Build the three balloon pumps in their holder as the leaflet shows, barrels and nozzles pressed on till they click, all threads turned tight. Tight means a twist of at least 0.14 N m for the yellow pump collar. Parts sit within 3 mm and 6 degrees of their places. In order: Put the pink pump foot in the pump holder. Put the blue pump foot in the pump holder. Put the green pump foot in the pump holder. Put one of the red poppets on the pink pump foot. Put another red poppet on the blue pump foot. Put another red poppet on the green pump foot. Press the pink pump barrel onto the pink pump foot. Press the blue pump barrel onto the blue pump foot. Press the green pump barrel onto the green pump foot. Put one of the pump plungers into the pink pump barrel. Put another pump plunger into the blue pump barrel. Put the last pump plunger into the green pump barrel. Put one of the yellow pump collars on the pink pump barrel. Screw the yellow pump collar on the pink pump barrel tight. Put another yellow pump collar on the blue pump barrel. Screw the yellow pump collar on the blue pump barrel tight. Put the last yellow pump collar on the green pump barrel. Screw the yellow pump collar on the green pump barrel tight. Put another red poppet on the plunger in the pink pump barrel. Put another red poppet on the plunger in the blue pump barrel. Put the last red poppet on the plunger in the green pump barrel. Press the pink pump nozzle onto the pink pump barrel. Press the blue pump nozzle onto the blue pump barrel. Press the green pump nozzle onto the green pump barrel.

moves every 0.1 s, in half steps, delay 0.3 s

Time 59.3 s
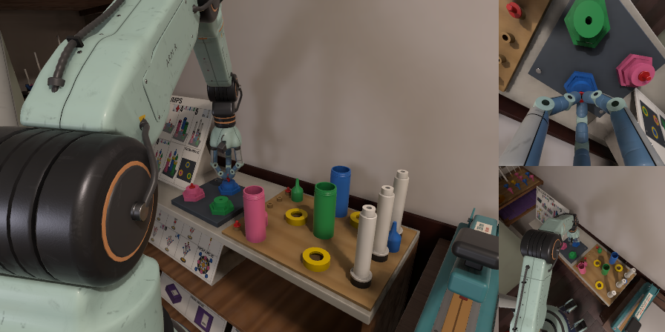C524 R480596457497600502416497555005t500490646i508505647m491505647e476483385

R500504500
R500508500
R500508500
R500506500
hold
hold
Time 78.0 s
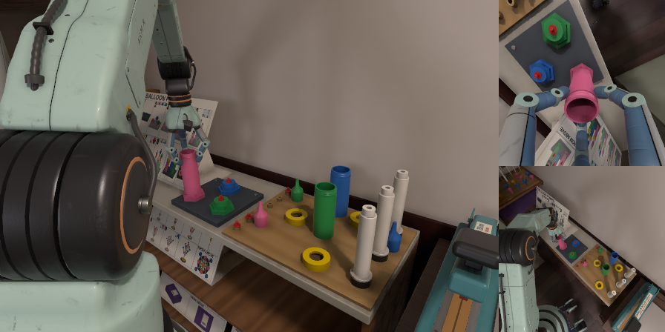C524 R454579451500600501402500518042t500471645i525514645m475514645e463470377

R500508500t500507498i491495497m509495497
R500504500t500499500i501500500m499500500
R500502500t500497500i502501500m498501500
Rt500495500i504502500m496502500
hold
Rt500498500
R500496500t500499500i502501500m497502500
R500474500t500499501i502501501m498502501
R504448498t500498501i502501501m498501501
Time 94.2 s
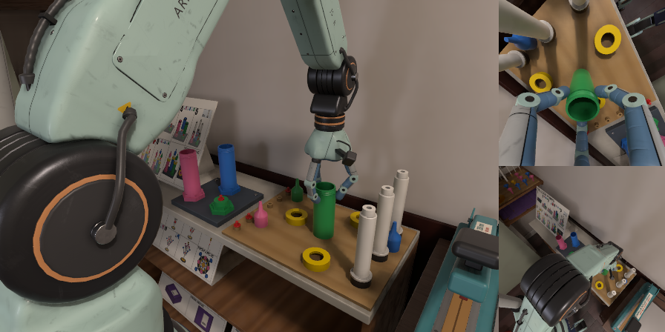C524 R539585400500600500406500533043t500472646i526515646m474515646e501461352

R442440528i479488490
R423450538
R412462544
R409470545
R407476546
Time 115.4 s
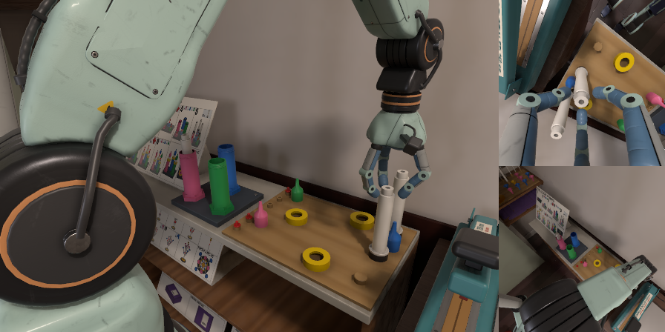C524 R562574379500600500424500565038t500473646i523514646m477513647e507458339

R500502500t500503500i498498499m502499499
Rt500508498i490493496m511494496
R500502500t500504500i496498500m504498500
Rt500503501i498499501m502499501
Rt500503499i497498499m503498499
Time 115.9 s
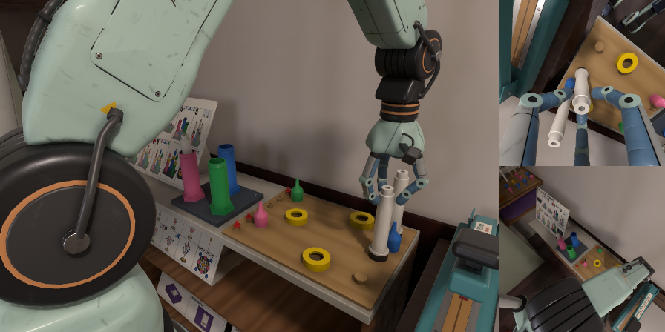C524 R562575379500600500424500565032t500476646i521512646m479512646e507458340

Rt500510495i486491492m514491492
R500498500t500518490i477486484m523486484
R498478501i477487485m523487485
R496458505m522488486
R479440520
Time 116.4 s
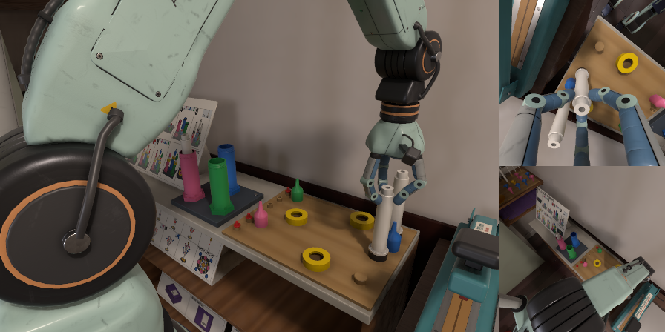C524 R562576379500600500424500565023t500480645i517510645m484509645e507458340

R461430538
R445436554
R434446564
R431458567
R430464568
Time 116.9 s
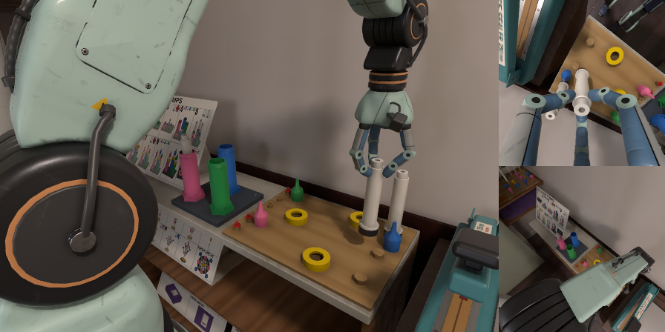C524 R556562384501600500424500565022t500481645i517509645m484509645e501453337

R426468570
R427470572501498502500
R425470573
R425472573
R427474572
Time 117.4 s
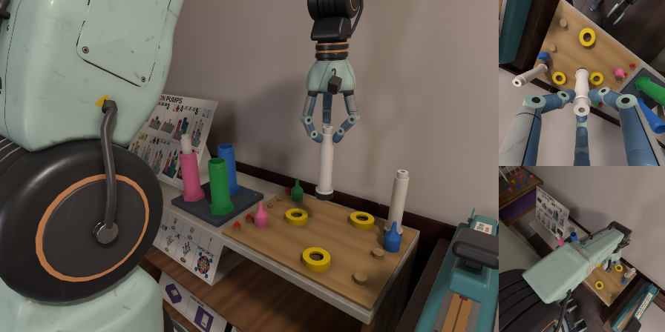C524 R534550405501600500424501564022t500481645i517509645m484509645e489450341

R425474573
R425474573
R425472573m522489486
R427474572
R427474572
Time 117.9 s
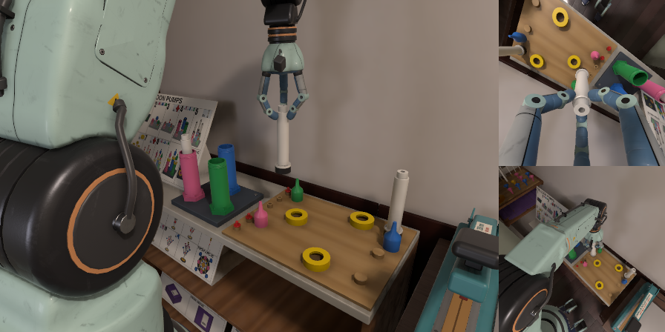C524 R514542426500600500423500564022t500481645i517509645m484509645e484451349

R425476573
R425478573500498500500
R428482569
R432488565
R447498550
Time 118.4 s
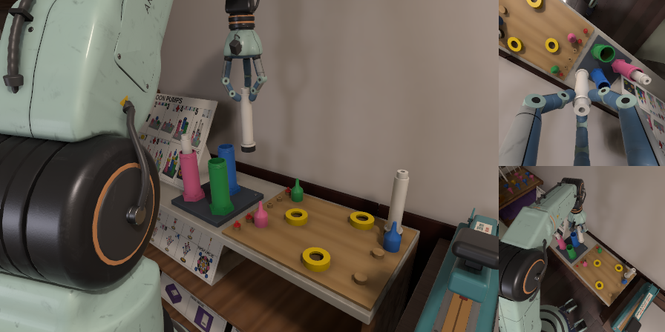C524 R495535444500600500423500564022t500481645i517509645m484509644e479456358

R466508534
R484514517
R497516506
R500512500
R500508500
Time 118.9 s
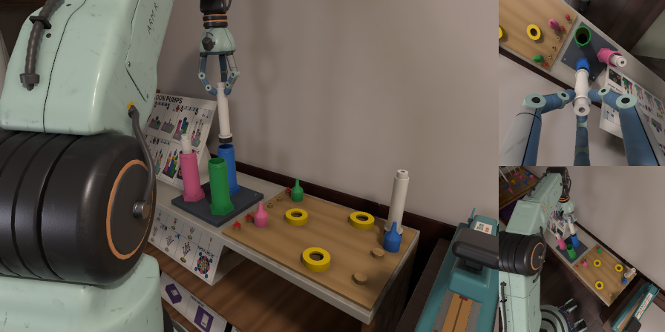C524 R480535457500600500423501564022t500481645i517509645m484509644e473465371

hold
hold
Rm522490487
hold
hold
R502502499
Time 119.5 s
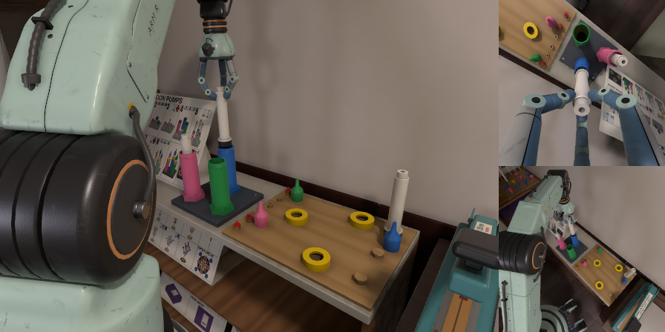C524 R480537458500600500423500564022t500481645i517509645m484509644e473465371

R502504499
R502506499
R502506499
R500506500
R500506500
R499506498
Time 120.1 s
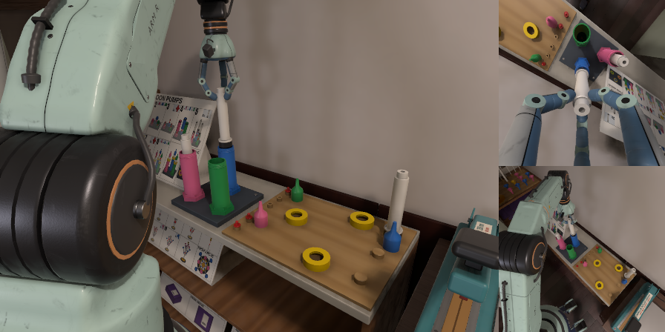C524 R481538457500600500423500564022t500481645i517509645m484509644e473465371

hold
hold
hold
R500496500
R500488500
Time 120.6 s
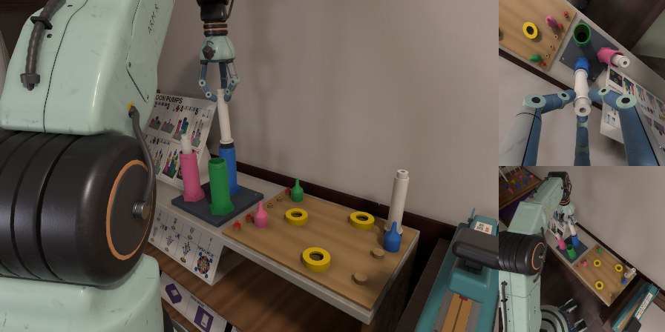C524 R481538457500600500423500564022t500481645i517510645m485510644e473465371

hold
R500496500
hold
hold
hold
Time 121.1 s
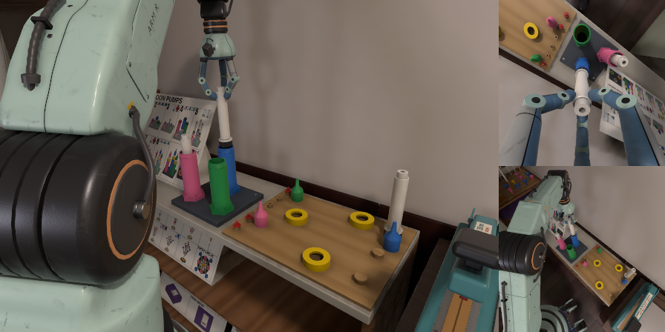C524 R481537457500600500423500564022t500481645i517510645m485510644e473465371

R499502503
R497506504
R497506504
R500506500
R500506500
R500506500
R500504500
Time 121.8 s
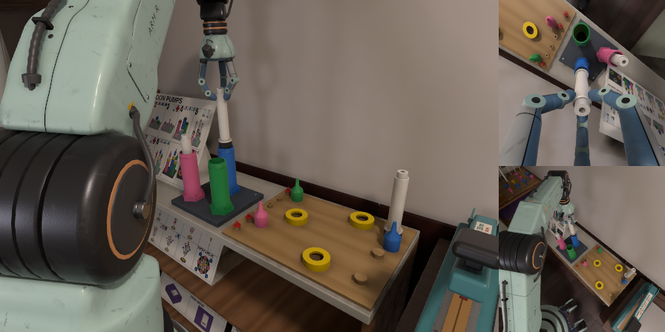C524 R480538458500600500423500564022t500481645i517510645m485510644e473466372

Rt500515492i477488485m523489486
hold
R500500500
R500502500
R500512500
R500526500
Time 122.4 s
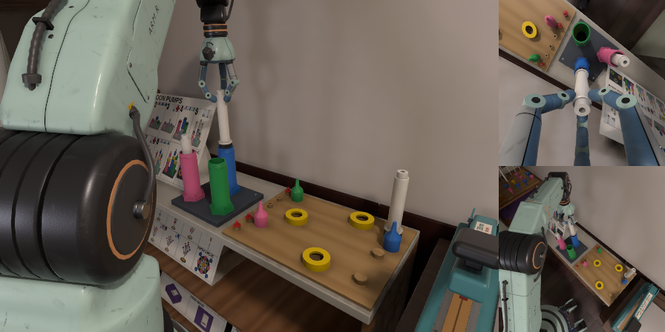C524 R480539458500600500423500564022t500481645i517510645m485510644e473466372

R500546500
R500564500
R500574500
R499574498
R499562498
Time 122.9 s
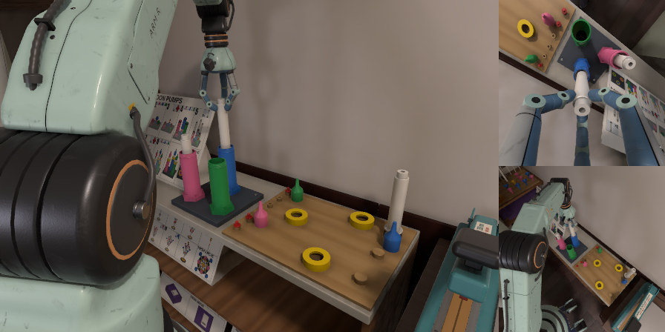C524 R480549458500600500423500564022t500481645i517510645m485510644e473467373

R500550500
R500534500
R500522500
R500512500
R500508500
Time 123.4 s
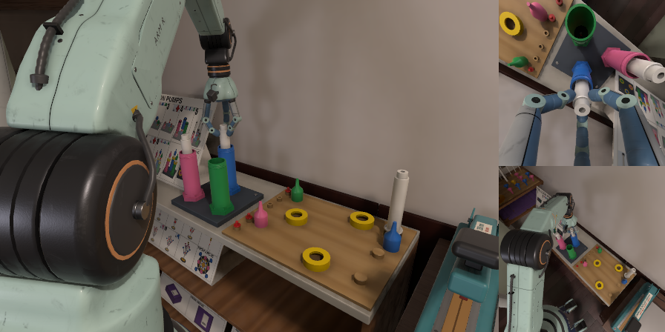C524 R480565458500600500423500564022t500481645i517510645m485510644e474471377

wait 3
Rt500508497i487494494m512495494
R499498498t500499500i499500500m501500500
Rt500498500i502501500m498501500
Rt500497500i502501500m498501500
hold
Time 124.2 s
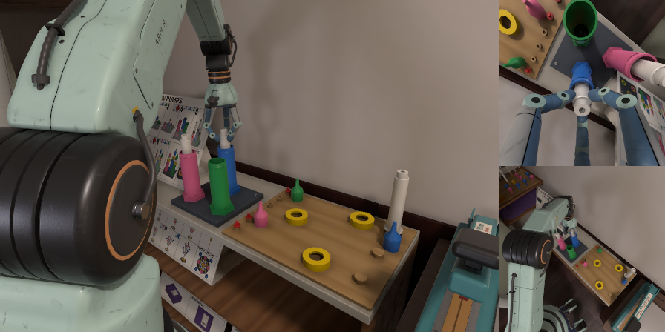C524 R480566458500600500423500564022t500481645i517510645m484510645e474472377

hold
Ri501501500m498501500
R500496500t500498501i502501501m497502501
R501474502t500497501i503502501m496502501
R504450498t500497501
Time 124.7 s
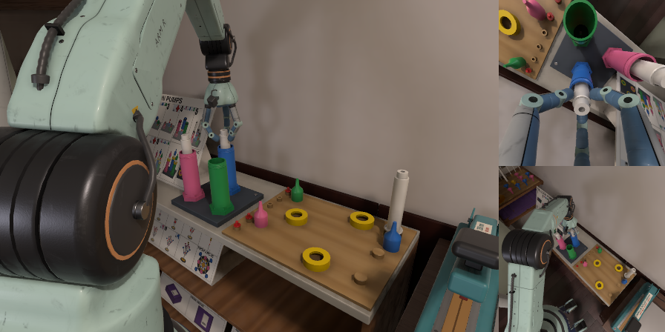C524 R480566458500600500423500564028t500477645i519511645m482511645e474471377

R522440486t500497501i502501501m497501501
R544440472
R567456456
R582474446500498500500
R589486442i501500500
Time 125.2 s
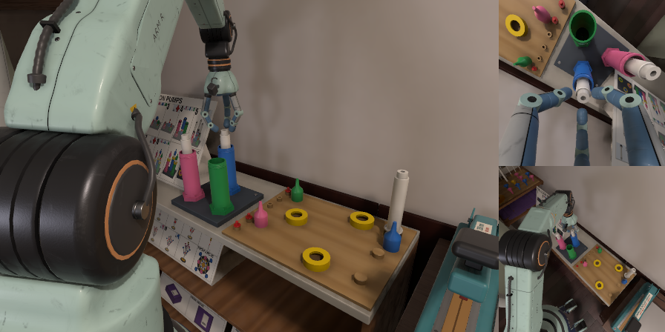C524 R483556456500600500423500564036t500474646i522513646m478513646e476466372

R591492441
R591498441
R591500441
R589502442
R591504441499498498500
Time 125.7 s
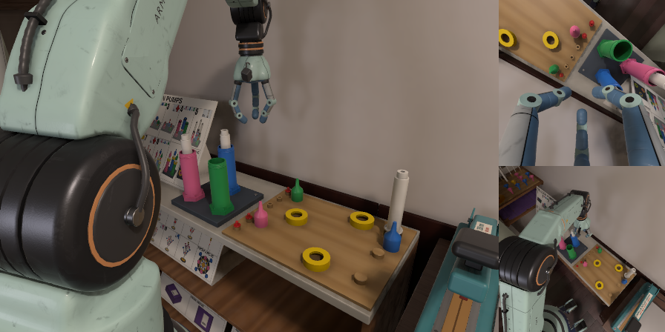C524 R507550441500600501422499563038t500473647i523513647m477513646e485459360

R591504441
R589502442
R589502442
R591502441
R591504441500498500500
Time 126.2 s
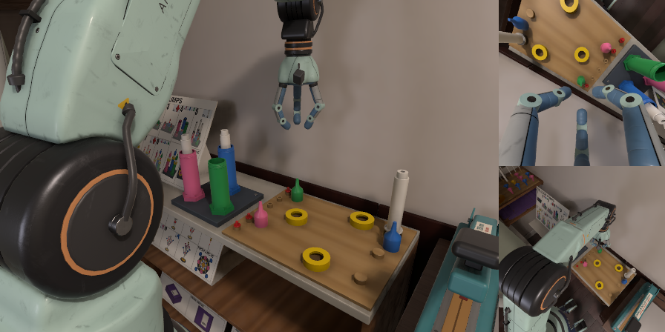C524 R532551424500600501422500562038t500473647i524513647m477513646e493457352

R589506442
R589508442
R590510444
R585518447499498498500
R576524451
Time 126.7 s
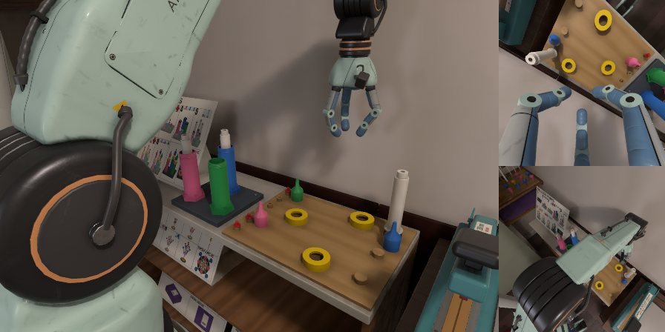C524 R554552410500600501421499561038t500473647i524513647m477513646e501458348

R554530465
R530532480
R511526492
R502518499
R500512500
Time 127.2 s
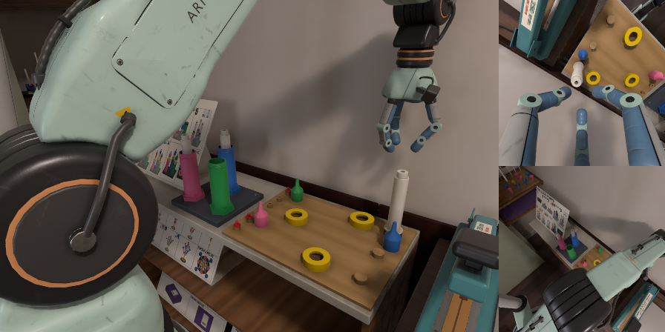C524 R577558396500600501421500561038t500473647i524513647m477513646e513465346

R500508500
hold
hold
hold
hold
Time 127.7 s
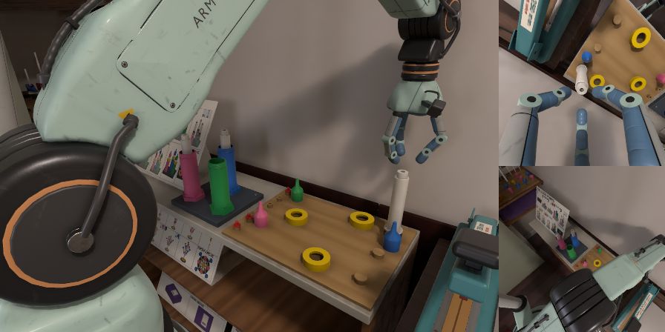C524 R578562395500600500421500561038t500473647i524513647m477513646e514466346

hold
R498524501
R498546501
R500554500
R500550500
R500536500
R500520500
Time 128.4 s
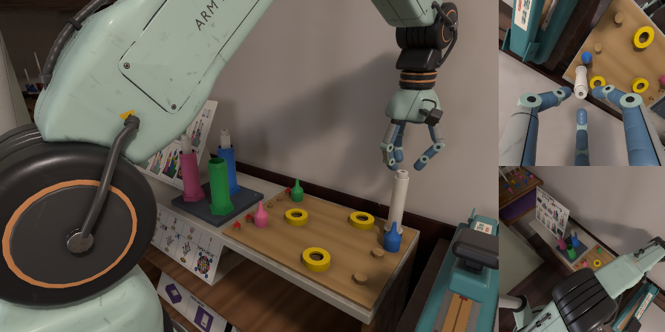C524 R577569395500600500421500561038t500473647i524513647m477513646e515468348

hold
R500502500t500506500i495497500m505497500
Rt500503499i497499499m503499499
R500502500t500509496i488494495m511494495
Rt500505500i496498500m504498500
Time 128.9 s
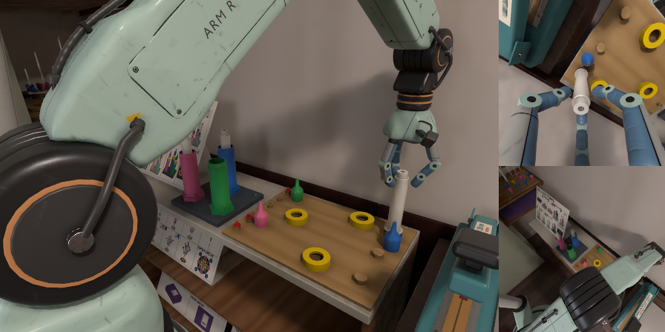C524 R577575395500600500421500561038t500473647i524513647m477513646e517470349

Rt500502501m501499501
Rt500503499i495497498m505497498
Rt500511493i484490490m516490490
R500498500t500518490i476486484m524486485
R498478501i478488486m522488486
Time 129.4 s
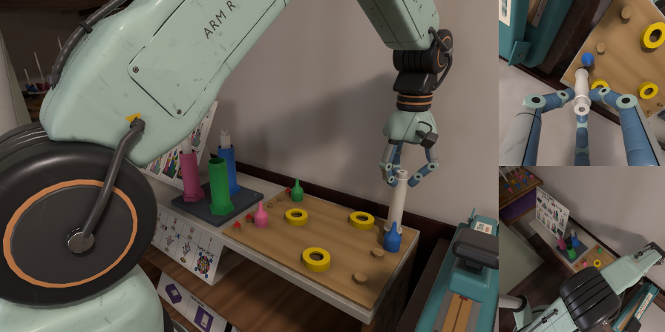C524 R577575395501600500421500561026t500479646i518511646m482511646e517470349

R489458506
R460446514
R433444524m521488487
R414446529
R408454532
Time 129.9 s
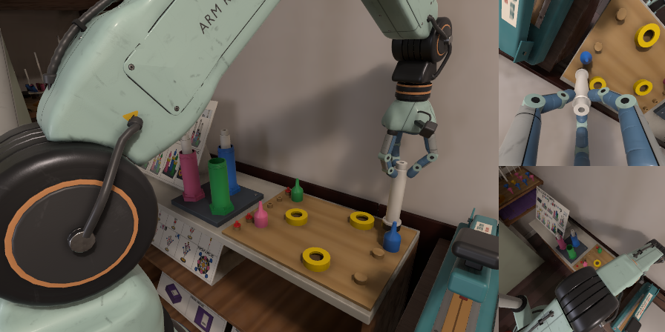C524 R573568397501600501421500561022t500481645i516509645m484509644e513466347

R405458534
R403462535
R402464533
R402466533
R401466536
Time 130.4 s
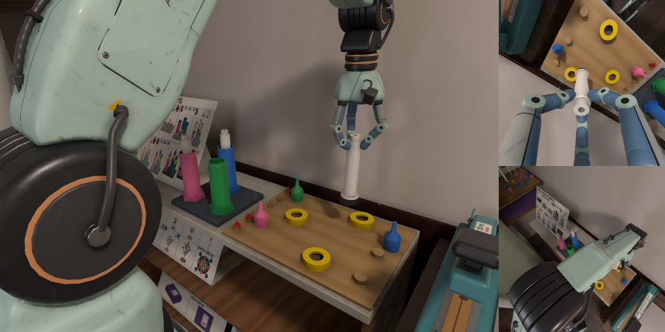C524 R548555406501600501421501561022t500481645i516509645m484509644e497455345

R403464535
R403464535
R403466535
R403468535
R401466536
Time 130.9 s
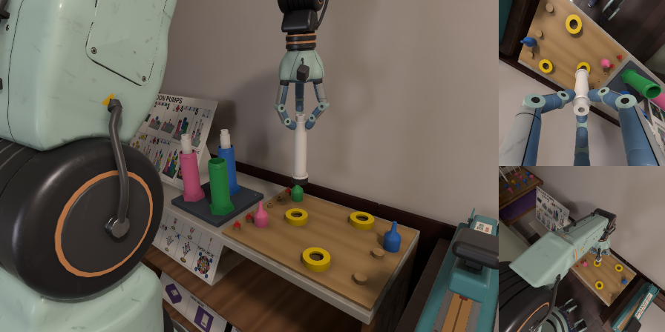C524 R524546414501600501421501561022t500481645i516509645m484509644e487450343

R401466536
R401470536
R403474535
R409480534
R428492526
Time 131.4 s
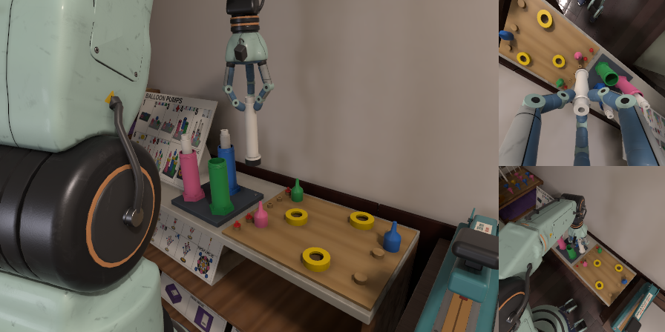C524 R494536425501600501421500561022t500481645i516509645m484509644e476447343

R450504517
R475512508
R493516504
R498512501
R500508500
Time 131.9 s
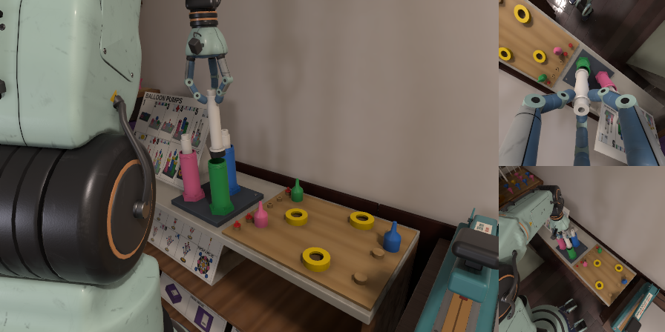C524 R476535431501600501421500561022t500481645i516509645m484509644e472448347

hold
hold
hold
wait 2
R502502499
R502504499
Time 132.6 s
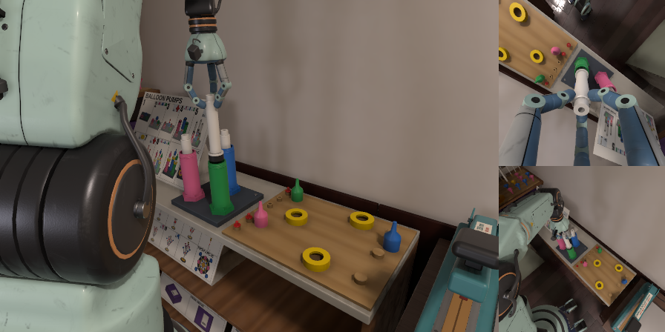C524 R476537431500600501421500561022t500481645i516509645m484509644e472448347

R502506499
R500506500
R500506500
R500506500
R500506500
hold
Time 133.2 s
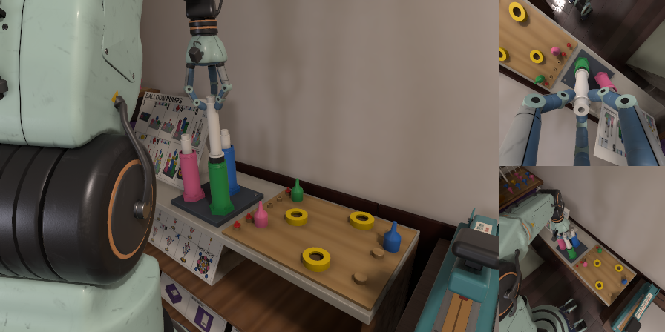C524 R476538431500600501421500561022t500481645i516509645m484509644e472448348

hold
hold
hold
hold
R500512500
R500526500
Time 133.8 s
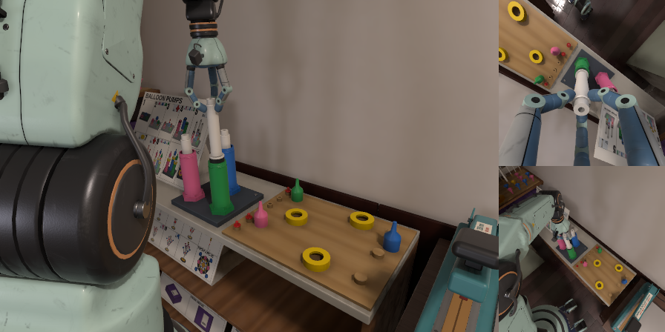C524 R476539431500600501421500561022t500480645i516509645m484509644e472448348

R502546499
R500564500
R500574500
R500572500i479487486m521489488
R500562500
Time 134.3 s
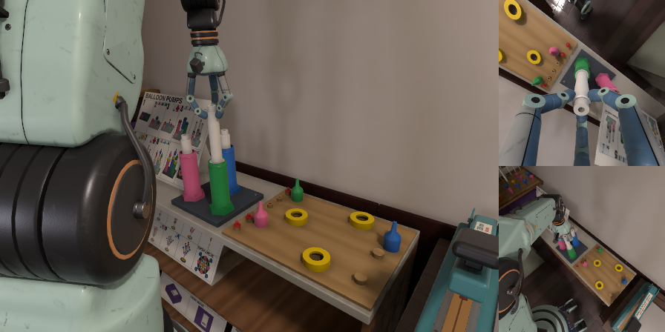C524 R477547430500600501421500561022t500480645i516509645m484509644e472450351

R499550498
R500534500
R500522500
R500512500
R500506500
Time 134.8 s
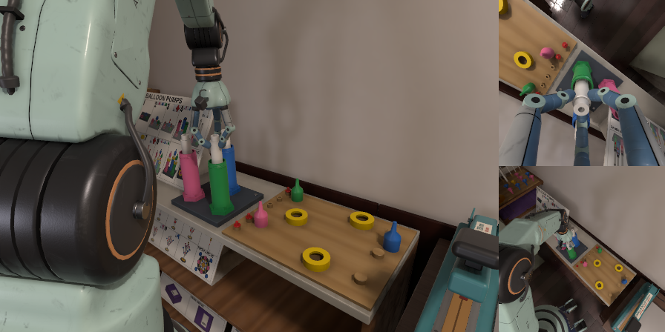C524 R476563431500600501420500561022t500480645i516509645m484509644e473454357

R500504500
hold
hold
R500500500t500509496i489493494m511494495
R500498500t500501500i499500500m501500500
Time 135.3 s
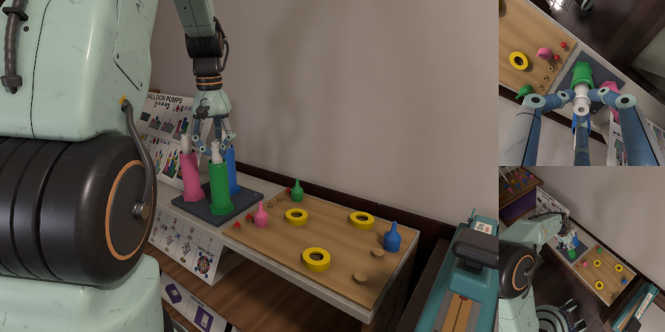C524 R477566431500600501421500561022t500480645i516509645m484509644e473455358

Rt500498500i502501500m498501500
Rt500497500i502501500m497501500
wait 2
Rt500499500i502501500m499501500
R500496500t500498501i503502501m497502501
R500474500t500497501i503502501
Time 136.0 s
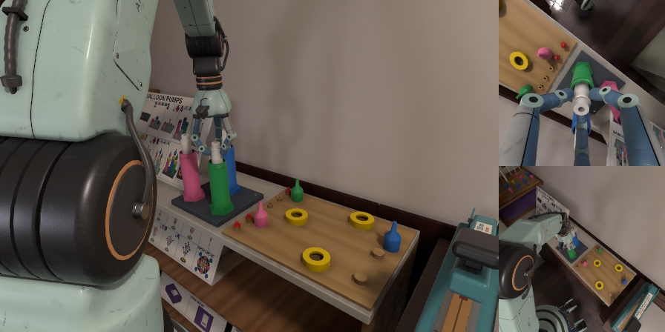C524 R477566430500600501421500561028t500477645i519510645m481511645e473455358

R502452499i503502501m497502501
R517448493500496500500m498501501
R536462488498492501500
R562496481498488501500t500499500
R583530477500484500500t500493500i506504500m494503500
